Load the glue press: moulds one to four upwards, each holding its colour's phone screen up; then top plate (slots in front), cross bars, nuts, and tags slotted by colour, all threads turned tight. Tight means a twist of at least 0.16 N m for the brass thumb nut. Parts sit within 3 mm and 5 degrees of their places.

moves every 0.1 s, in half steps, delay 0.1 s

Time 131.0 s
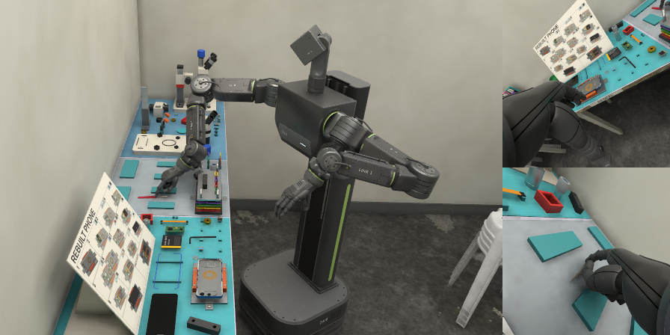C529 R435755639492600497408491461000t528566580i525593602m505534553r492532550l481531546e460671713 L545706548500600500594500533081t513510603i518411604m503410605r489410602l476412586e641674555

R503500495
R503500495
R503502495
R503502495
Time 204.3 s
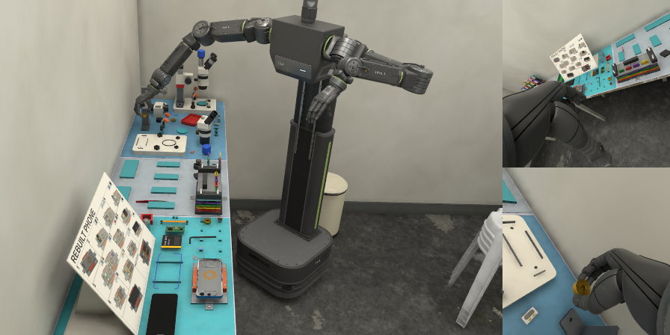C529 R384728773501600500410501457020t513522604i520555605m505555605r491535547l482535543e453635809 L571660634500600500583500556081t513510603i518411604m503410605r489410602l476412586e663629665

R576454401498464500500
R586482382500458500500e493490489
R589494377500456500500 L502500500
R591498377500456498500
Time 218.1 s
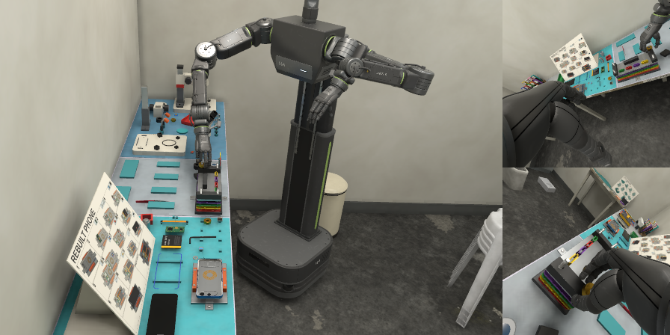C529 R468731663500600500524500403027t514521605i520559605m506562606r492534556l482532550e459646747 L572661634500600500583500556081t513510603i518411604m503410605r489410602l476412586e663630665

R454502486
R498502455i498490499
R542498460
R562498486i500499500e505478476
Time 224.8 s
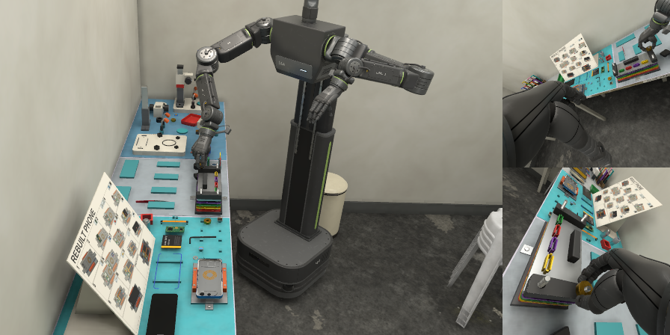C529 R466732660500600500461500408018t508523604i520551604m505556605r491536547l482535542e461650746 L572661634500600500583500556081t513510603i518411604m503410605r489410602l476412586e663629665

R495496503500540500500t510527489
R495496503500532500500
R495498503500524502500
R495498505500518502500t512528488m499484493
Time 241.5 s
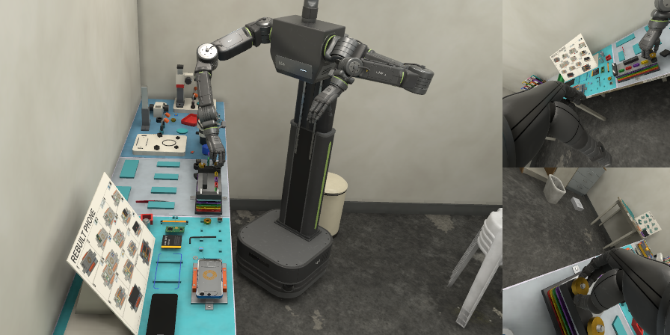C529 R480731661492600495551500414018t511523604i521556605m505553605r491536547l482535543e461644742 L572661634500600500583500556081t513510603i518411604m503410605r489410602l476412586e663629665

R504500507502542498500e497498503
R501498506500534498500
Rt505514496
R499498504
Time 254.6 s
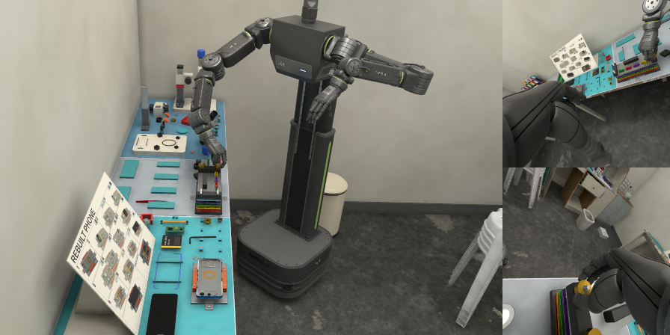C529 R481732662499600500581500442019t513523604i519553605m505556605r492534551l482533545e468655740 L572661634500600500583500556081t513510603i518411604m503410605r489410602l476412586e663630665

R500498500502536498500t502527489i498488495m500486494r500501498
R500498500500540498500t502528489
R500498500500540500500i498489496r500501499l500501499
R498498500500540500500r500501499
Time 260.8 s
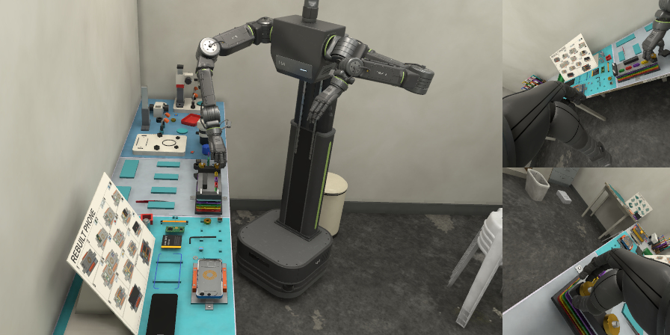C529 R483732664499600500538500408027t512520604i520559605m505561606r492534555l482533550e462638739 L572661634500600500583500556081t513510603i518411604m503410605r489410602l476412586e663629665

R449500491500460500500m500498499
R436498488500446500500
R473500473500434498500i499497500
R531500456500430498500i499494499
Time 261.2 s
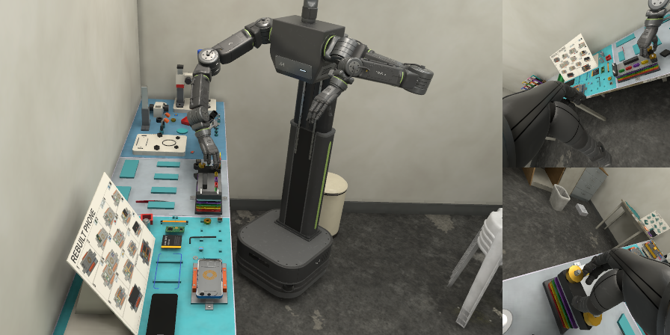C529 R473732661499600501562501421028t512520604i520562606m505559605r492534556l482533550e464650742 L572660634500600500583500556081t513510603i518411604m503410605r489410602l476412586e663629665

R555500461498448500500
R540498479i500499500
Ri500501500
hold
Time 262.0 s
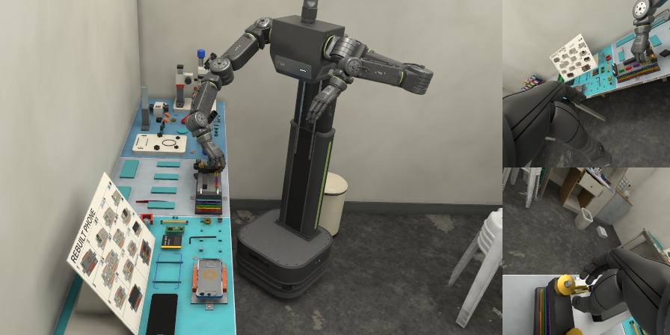C529 R480732655500600500581500442027t512520604i520559605m505559605r492534556l482533550e479655729 L572661634500600500583500556081t513510603i518411604m503410605r489410602l476412586e663629665

hold
R512496528
R528496551
R549496561e431484565
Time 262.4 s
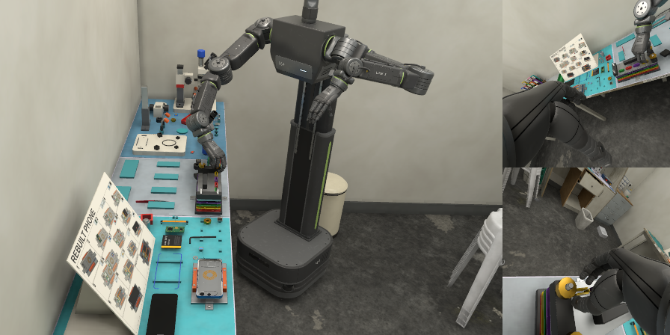C529 R481732656499600500581501442027t512520604i520559605m505559605r492534556l482533550e477655730 L572661634500600500583500556081t513510603i518411604m503410605r489410602l476412586e663629665

R556498557e451484546
R527498555t511503501
R488498554t521508503
R461496519t522514502
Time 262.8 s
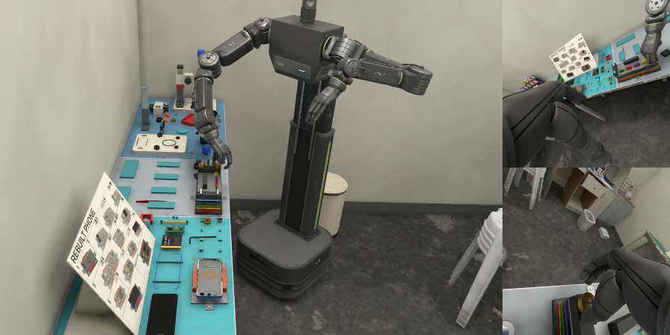C529 R486732665500600500581501442034t501512604i520559605m505559605r492534556l482533550e466652740 L571661633500600500583499556081t513510603i518411604m503410605r489410602l476412586e663630666

R454498478t509505500
R477502462500500498500t502500500
R497502476t499498500m500498500
R507500494t498498500
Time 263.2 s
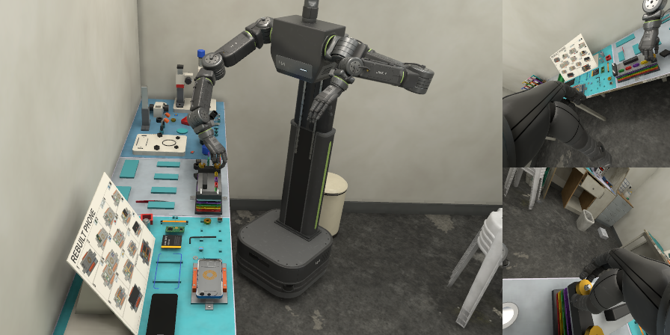C529 R481732662500600500581500442026t515521604i520559605m505561605r492534556l482533550e468654739 L572661634500600500583500556081t513510603i518411604m503410605r489410602l476412586e663629665

hold
Rt498500500
hold
hold
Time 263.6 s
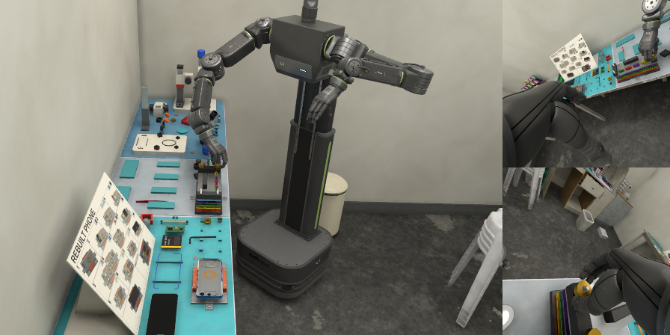C529 R481731662500600500581500442027t513519604i520559605m505559605r492534556l482533550e468654739 L572660634500600500583500556081t513510603i518411604m503410605r489410602l476412586e663629665

hold
R500500502
R500500502t500501500
hold
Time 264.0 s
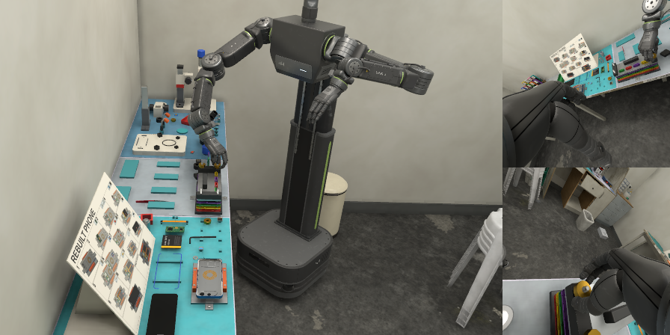C529 R481732662500600500581500442028t512519604i520559605m505559605r492534556l482533550e468654739 L572661634500600500583500556081t513510603i518411604m503410605r489410602l476412586e663629665

Rt501501500
hold
hold
Ri500496500m500495500
Rt499500500
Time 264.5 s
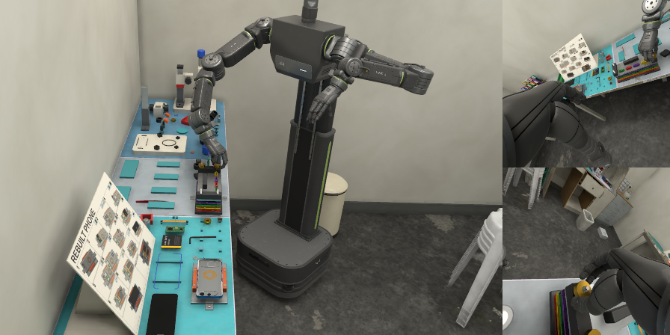C529 R481732662500600500581500442028t513519604i520559605m505559605r492534556l482533550e469654739 L572661634500600500583500556081t513510603i518411604m503410605r489410602l476412586e663629665

Ri500496500m500495500
Ri500496500m500499500
Rt500501500i500496500
Ri500496500m500500499
Rt500502500i500501500m500498499
Rt501513498i499496499m500493498r500500499
Rt502523494i499491497m499489496r500500497l500500498
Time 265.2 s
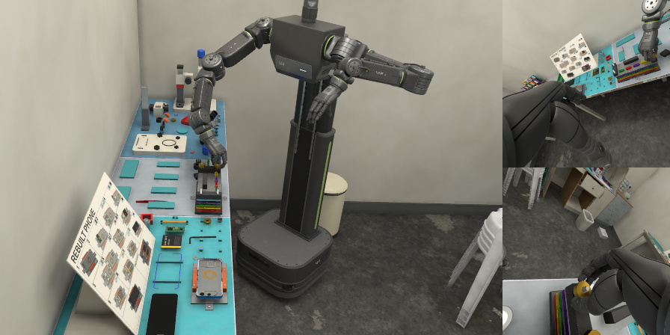C529 R482732662500600500581500442023t513519605i520553605m506555605r492534556l482533550e469654739 L572661634500600500583500556081t513510603i518411604m503410605r489410602l476412586e663629665

Rt503529490i498486495m499486494
Rt502527490m499486494l501500498
Rt501527489i498485494m499484493r500500498l501501498
Rr500500498
Rr500500498l500500498
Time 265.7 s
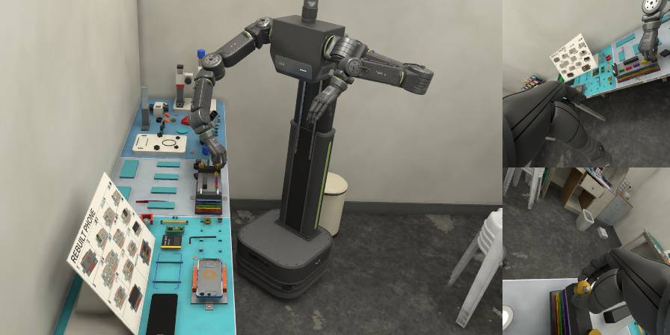C529 R481732662500600500581500442018t514522604i520552605m504554605r492534553l483533547e469654739 L572661634500600500583500556081t513510603i518411604m503410605r489410602l476412586e663629665

R500498502500508500500
R500500500500520500500i497489496r500500498l500500498
R500500498500532500500
R500498498500538500500e479482515
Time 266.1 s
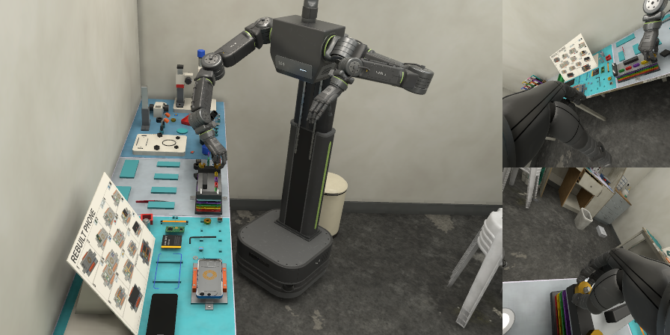C529 R482732662500600500579500438016t514523604i521549604m503554605r492534550l482533545e468654740 L572661634500600500583500556081t513510603i518411604m503410605r489410602l476412586e663629665

R498498498498540500500t501527489r500501498l500501499
R498500498498540502500
R495500497500542502500
R495498497500542500500
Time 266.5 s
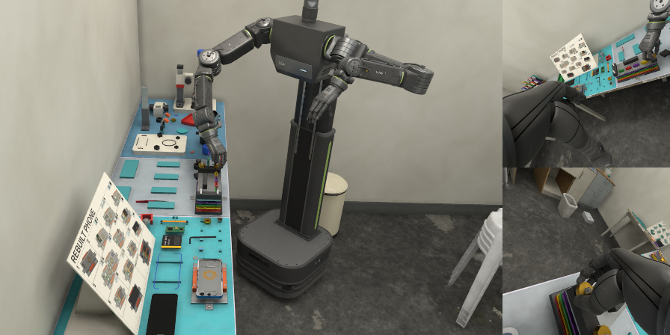C529 R482732662500600500562500422016t510522604i521547604m503554605r492534548l482534544e464651743 L572660634500600500583500556081t513510603i518411604m503410605r489410602l476412586e663629665

R495498497500542500500t506527490i497492497m501483493r499501499l500501499
R495500497498540500500
R495500497498540500500t509528490
R498500500500536500500e513442456
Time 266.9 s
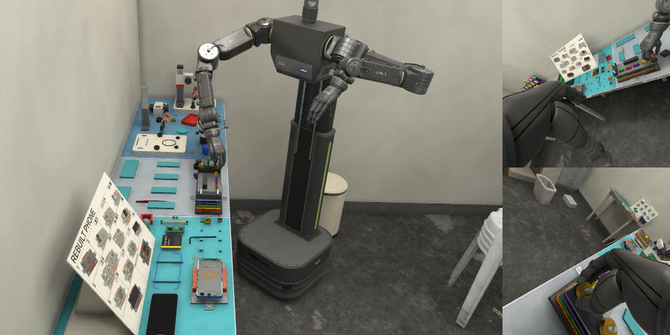C529 R482732662500600501541501409016t507522604i520547604m506555606r491535547l482535543e462644741 L572661634500600500583500556081t513510603i518411604m503410605r489410602l476412586e663629665

R498500500502534500500t512528489i498493497r500501500e501488496
R496500499500536500500
R494498499498538500500t514529489m498482492
R492498500498534500500
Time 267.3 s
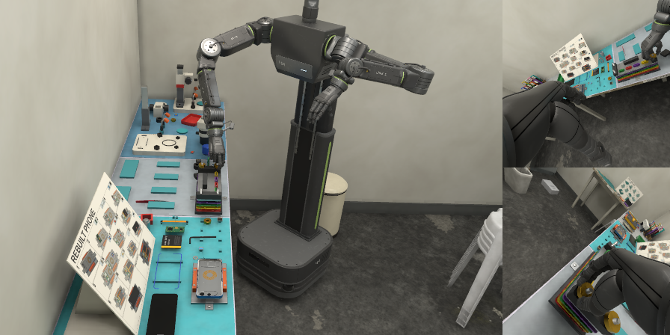C529 R483732662500600501522501402016t505522604i519545604m506555606r491536547l482535543e462640739 L572661634500600500583500556081t513510603i518411604m503410605r489410602l476412586e663629665

R492498500498526500500t515529489
R492500500498520502500
R490500500500516502500t502523490i499492497m497478489
R489500505500514502500t495510496i499492497m498483493
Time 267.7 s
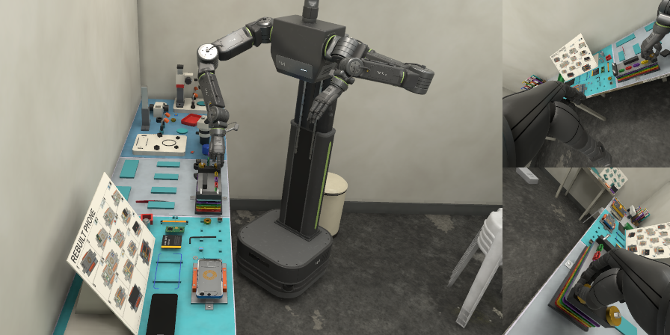C529 R483732661500600500506500400000t521540599i518544603m506552605r491536547l482535543e461647744 L572661634500600500583500556081t513510603i518411604m503410605r489410602l476412586e663629665

R490500508500516500500
R490500510500526500500t495510496i498489496
R490500508500534502500t495511495m498484492
R488500509500540502500i498487495m498483492
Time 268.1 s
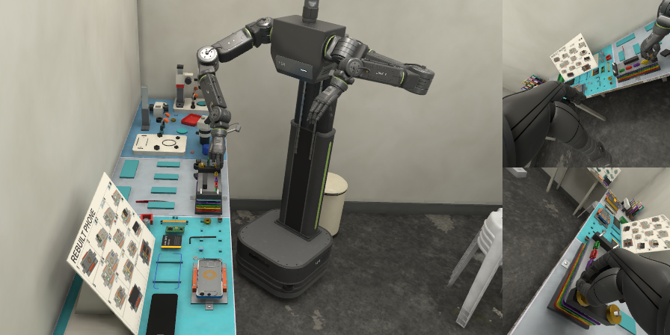C529 R483732660501600500496500400000t520541599i518546605m506551606r491536547l482535543e462649745 L572661634500600500583500556081t513510603i518411604m503410605r489410602l476412586e663629665

R488500509500542502500t496511494i499486494
R488502509500542502500t496512494m495483492
R488502511500538502500e510518498
R490502510500528502500i498486494m495482491
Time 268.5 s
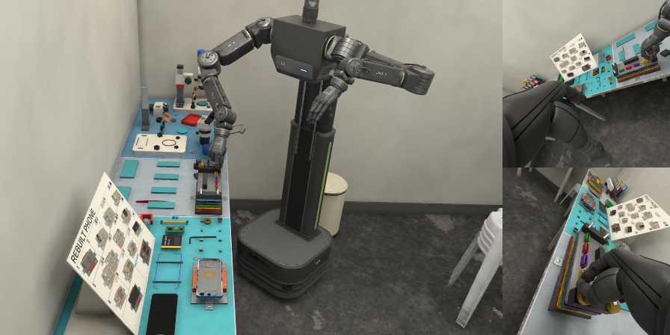C529 R483732660500600500476500403000t520541599i518546605m509551606r491536547l482535543e464654747 L572661634500600500583500556081t513510603i518411604m503410605r489410602l476412586e663629665

hold
hold
Rm500480490
R491502514500502500500
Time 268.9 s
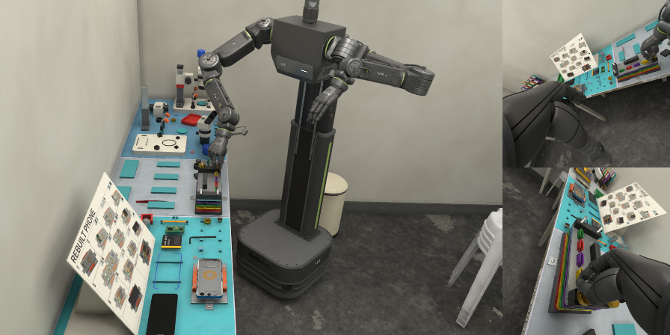C529 R483732660500600500462500407000t520542599i521547605m501551607r491536547l482535543e464656746 L572661633500600500583500556081t513510603i518411604m503410605r489410602l476412586e663629665

hold
Rt494512494i496485494m497480490
R501498504500500500500
hold
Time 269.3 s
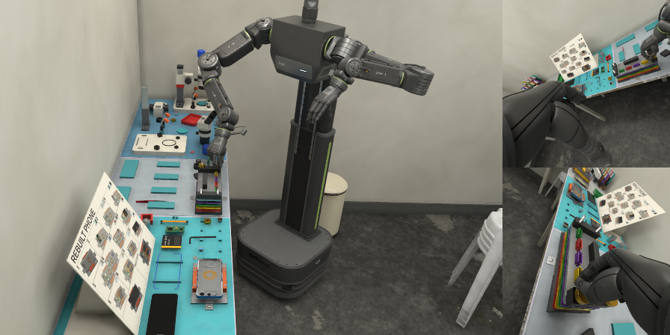C529 R482731660500600499462499408000t523542599i522547606m508551607r491536547l482535543e464656747 L572661634500600500583500556081t513510603i518411604m503410605r489410602l476412586e663629665

Rt494513493i495485493
Ri494484493
Rm497481490
R501498504500500500500t494514493i491486494
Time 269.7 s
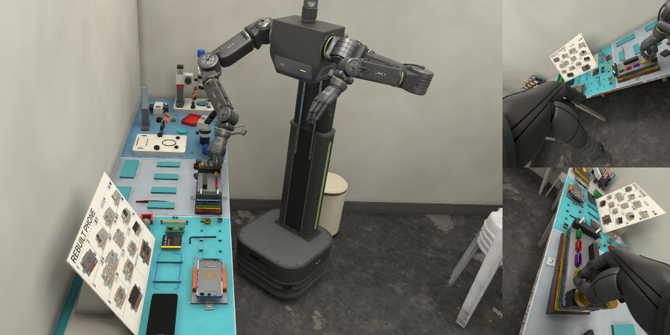C529 R482731659500600499462499407000t522542600i525546606m507549607r491536547l482535543e464656746 L572661634500600500583500556081t513510603i518411604m503410605r489410602l476412586e663630665

hold
Rt495513492
Rt496512492i501484493
Ri502485494
Rt496509494i503487495m499486492l500500501
Rt494496500i504497498m500497496r500499503l501498502
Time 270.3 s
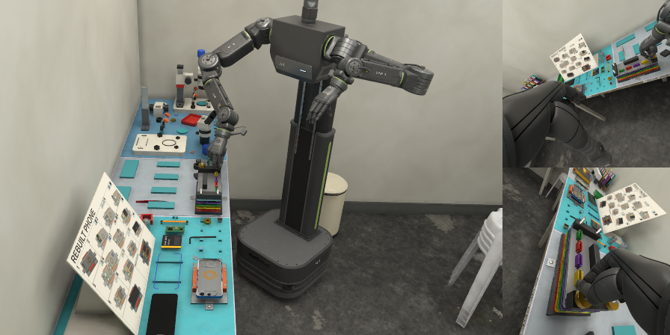C529 R482731659500600499463499407000t520542600i514546605m505547606r491536547l482535543e465656746 L572661634500600500583500556081t513510603i518411604m503410605r489410602l476412586e663630665

Rt493480503i504512501m500511499r500498507l500499504
Rt493474504i502517501m500513499r500499505l500499504
Rt493473505i502514501m500514500l500499502
Rt492476504i501508500m500507500r500500502l500500501
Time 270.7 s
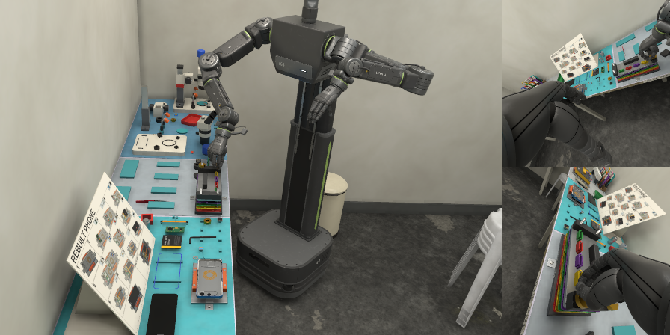C529 R483731659500600499463499407010t519533600i518555606m505555605r492534553l482534546e465656746 L572661634500600500583500556081t513510603i518411604m503410605r489410602l476412586e663630666

Rt493484502l500500501
Rt498498500
Rt501505500r500500501l500500501
Ri500499499l500500501
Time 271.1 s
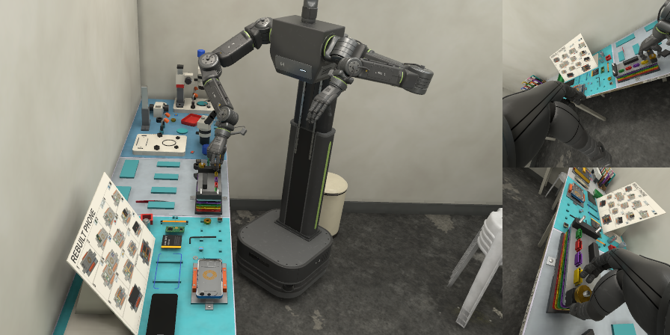C529 R482731660500600499462500407040t511510604i519563606m505562605r492534554l481534548e465656746 L571661634500600500583500556081t513510603i518411604m503410605r489410602l476412586e663629665

hold
Rt501502500l501500501
hold
hold
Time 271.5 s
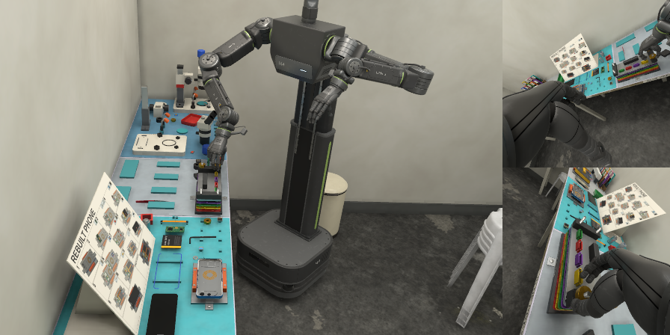C529 R482731660500600499462499407034t512516604i519562605m505562605r492534555l481534549e465656746 L572661634500600500583500556081t513510603i518411604m503410605r489410602l476412586e663629665

Rl500499501
Rt500501501
R501496504500502500500
hold
Rt500501500
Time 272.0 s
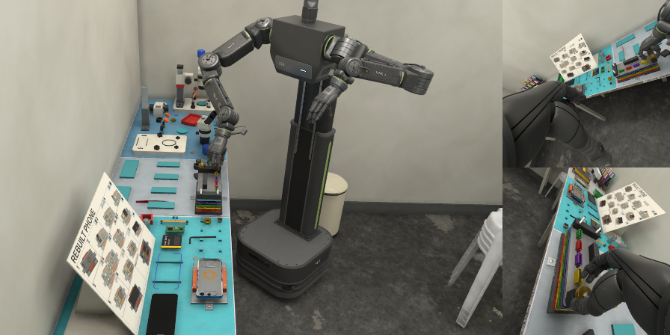C529 R482731660500600499462500408033t513516605i519562605m505562605r492534555l482533550e465656746 L572661634500600500583500556081t513510603i518411604m503410605r489410602l476412586e663629665

hold
hold
R496502501500476502500t500502500
R499504496502450502500t500509498i500497499m500497499l501500499
R521504485500432500500t501517496i500492499m500493498r500500498l501500498
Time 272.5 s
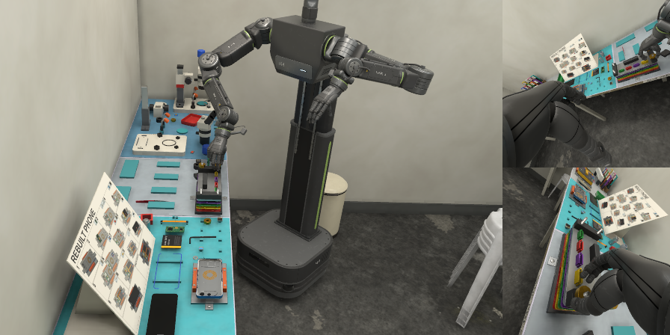C529 R482731660500600500465500407032t513517605i519562605m505562605r492534555l482533550e465655746 L572661634500600500583500556081t513510603i518411604m503410605r489410602l476412586e663629665

R544500484500428500500t501526492i499489498m500489497e505458460
R535498517500426500500t500522493r500500498l501500498e489446478
R513498559500428498500t498489503i501505501m500504502r500500502l500500501e472426494
R485500561500442498500r500500502e478420486
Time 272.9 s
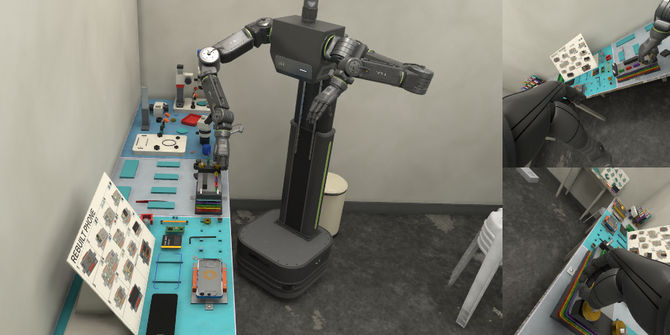C529 R488732659499600501512501401000t515540598i519551603m505552602r492534553l483533548e464649741 L572661634500600500583500556081t513510603i518411604m503410605r489410602l476412586e663629665

R468498532500458500500e493448485
R463496500500470502500l500500501e502496498
R468494487500472500500e502542518
R466496487500470498500e505566530
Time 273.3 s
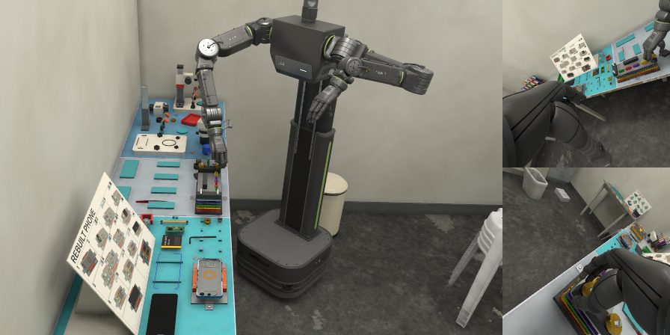C529 R483732664499600500538501407028t512520605i520559605m506562606r492534555l482533550e461640740 L572660634500600500583500556081t513510603i518411604m503410605r489410602l476412586e663629665

R448498487500458498500m499497499e521578520
R433500486500442500500
R473500473500432500500i499497500m500499500
R532502458500430498500
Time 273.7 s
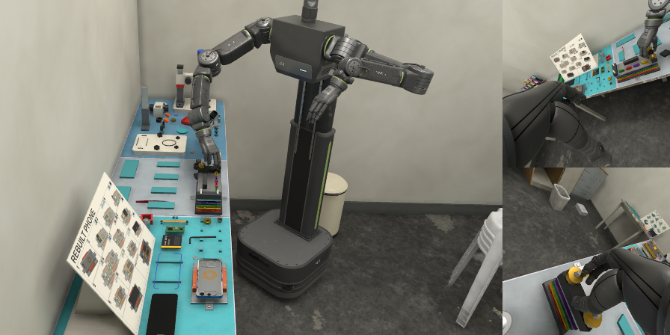C529 R475732661499600501557501418029t512519605i521564606m505559605r492534555l482533550e464652743 L572660634500600500583500556081t513510603i518411604m503410605r489410602l476412586e663629665

R557498461498448498500
hold
R512498497
R499498504
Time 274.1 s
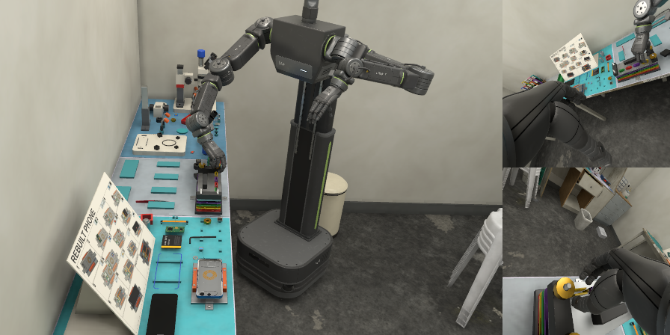C529 R481732654500600500581500442027t512519605i520559605m505559605r492534555l482533550e478656730 L572661634500600500583500556081t513510603i518411604m503410605r489410602l476412586e663629665

hold
R501498506
R509498523500500502500
R521498547
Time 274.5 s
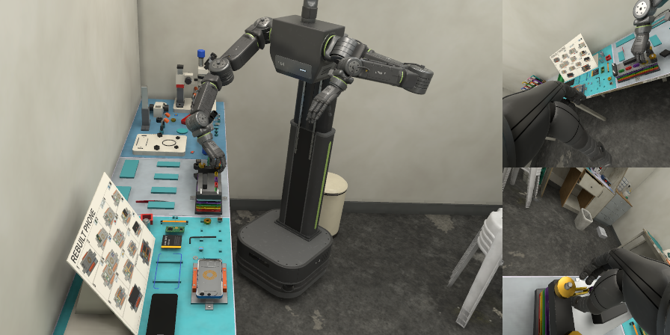C529 R480732655500600500581500442027t512519605i520559605m505559605r492534555l482533550e478656730 L572661634500600500583500556081t513510603i518411604m503410605r489410602l476412586e663629665

R538498559
R554498558e448490553
R529498557t511503500e460490542
R488498554t517510501e470494538
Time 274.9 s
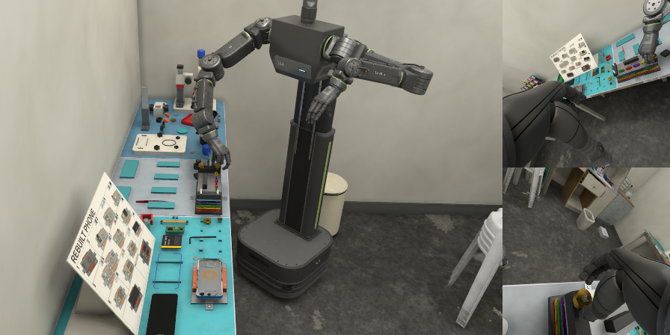C529 R486732663499600500581501442038t501509604i520559605m505559605r492534555l482533550e468655740 L571661634500600500583500556081t513510603i518411604m503410605r489410602l476412586e663629665

R452496515t509509499e497502505
R449500475t502502500
R473500461t499500500
R494500473
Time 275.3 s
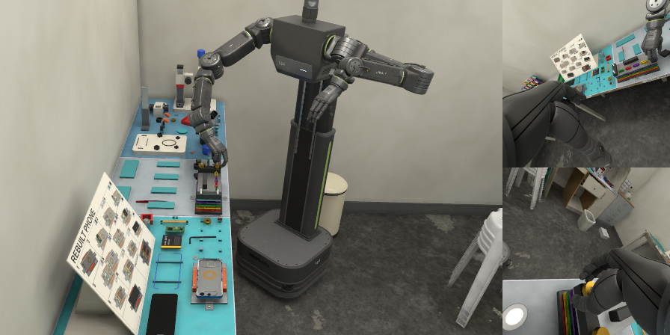C529 R481732665500600500582500442028t514520604i520559605m506563606r492534555l482533550e466655742 L572660635500600500583500556081t513510603i518411604m503410605r489410602l476412586e663630666

R507500494t499499500m499495499
hold
hold
hold
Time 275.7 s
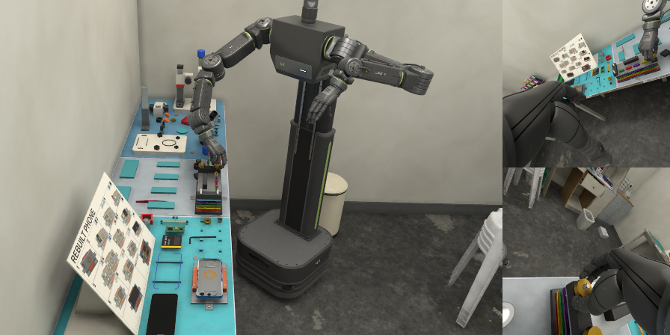C529 R481732662500600500581500442027t513520604i520559605m505559605r492534555l482533550e468655740 L572661634500600500583500556081t513510603i518411604m503410605r489410602l476412586e663629665

Rm501500500
Rt500501500i500497500
Rt500504500i500495500m500499500
Ri500495500
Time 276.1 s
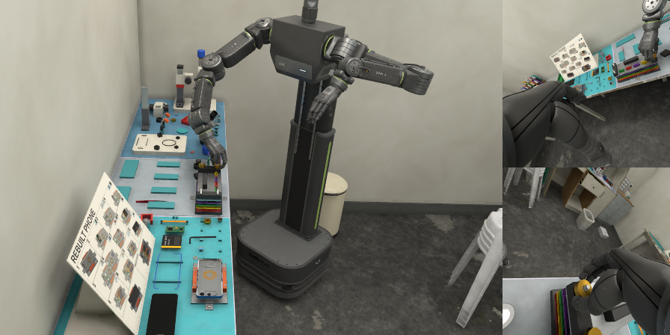C529 R481732662499600500581501442026t513520604i520557605m506559605r492534555l482533550e468655740 L572661634500600500583500556081t513510603i518411604m503410605r489410602l476412586e663630665

Rt500501501i500499500
Rt501508498i499495498m500495498
Rt502519494i499489496m500490496r500500497l500500498
Rt503527489i498485494m499486494l501500498
Rt502525490i498486495m499487495
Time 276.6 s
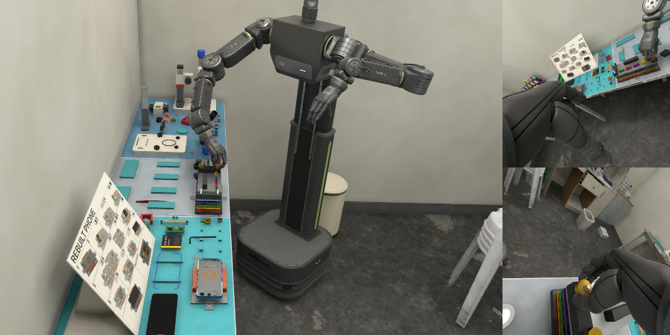C529 R481732662499600500581501442021t514523604i520555605m505558605r492534554l482533549e468655740 L572661634500600500583500556081t513510603i518411604m503410605r489410602l476412586e663630665

Rt501525490i498486495m500486495r500500498l501500498
Ri498486496r500500498
R498498500500502500500t500523491m500486495r500500498l500500498
R500498500500512498500t499521492i498489497m499487496r500500498l500500498
R500498498500526498500t499524490i498488496m499486495r500500498
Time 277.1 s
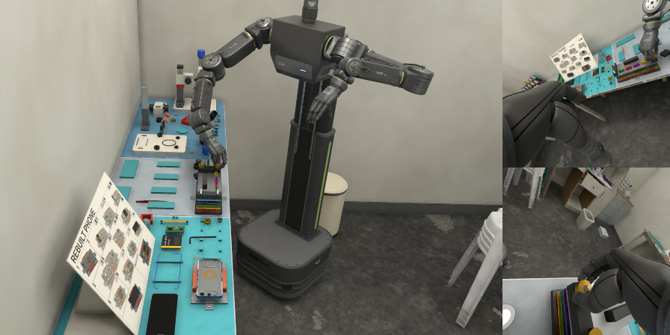C529 R481732662500600500581501441018t515524604i520553605m505557605r492534551l483533546e468655740 L572661634500600500583500556081t513510603i518411604m503410605r489410602l476412586e663629665

R500498498500534498500r500500498l500501498
R500498498500538500500r500501498
R500498498500540500500
R497498497498542502500e480476511
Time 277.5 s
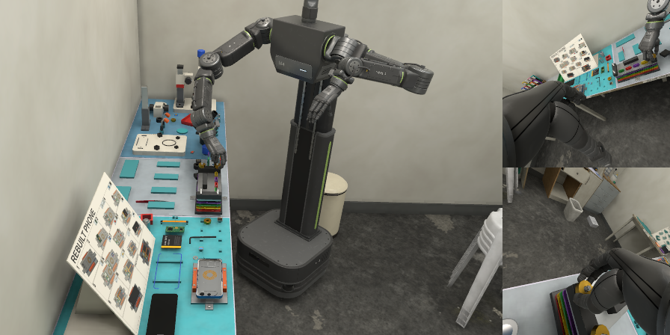C529 R482732663500600501568500426018t512524604i521552605m505556605r492534548l482534544e466654743 L572660634500600500583500556081t513510603i518411604m503410605r489410602l476412586e663629665

R497498497498542500500
R497498497498540500500
R497498497500540500500t505526490r499501499l500501499
R497498497500542500500e493446477
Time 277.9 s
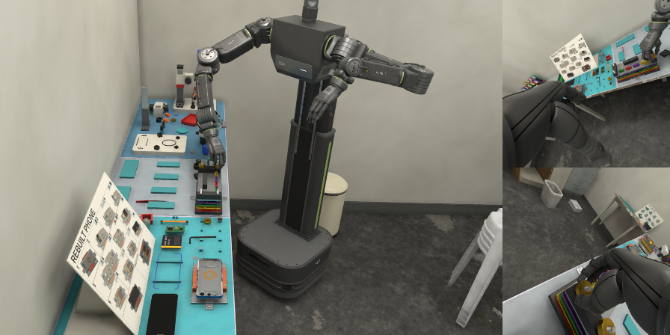C529 R482732662500600501548501412017t509524604i521551605m505556605r492535548l482534544e463650744 L572660634500600500583500556081t513510603i518411604m503410605r489410602l476412586e663629665

R495498497498542500500e497444470
R496498499498540500500t509526490i498492497e498462480
R498498498500540500500
R496498499500540500500t512526490m499486494r500501500
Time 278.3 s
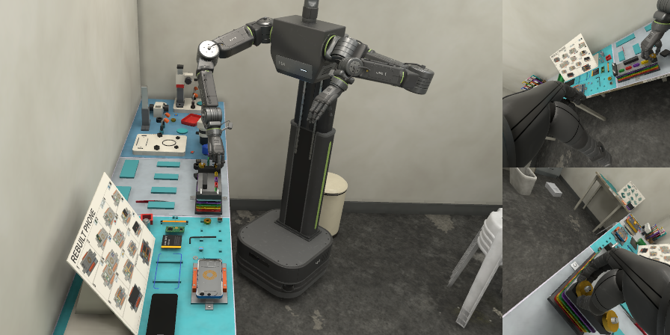C529 R482732662500600501525501403017t506524603i521549604m505557605r491536547l482535543e462642741 L572661634500600500583500556081t513510603i518411604m503410605r489410602l476412586e663629665

R493498497498534500500
R493498497498526500500t514527489
R493498497498520500500
R494498499500516500500
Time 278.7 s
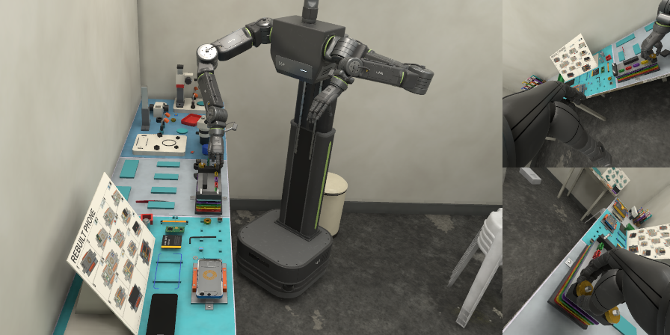C529 R482732662500600501507501400017t507524604i521548604m506557605r491536547l482535543e461647744 L572660634500600500583500556081t513510603i518411604m503410605r489410602l476412586e663629665

R498500502500494500500
Rt514527489
hold
Rt514527488i497493497m499485493
